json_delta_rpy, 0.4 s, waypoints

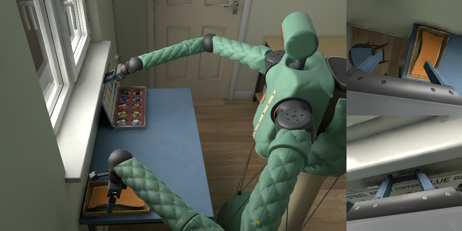R 1032 -328 230, 88 18 -43, 20 -98 0, 60. L 748 475 212, 26 5 -97, 20 -98 0, 110. Base. Camera 427 1175 1217, 10 -77 -63, -99 -14 2

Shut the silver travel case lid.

{"right": {"position": {"x": -27.3, "y": -6.8, "z": 5.6}, "rotation": {"roll": -0.2, "pitch": 0.9, "yaw": -0.1}, "grip": 0.51}, "left": {"position": {"x": -0.1, "y": -0.1, "z": 0.2}}}
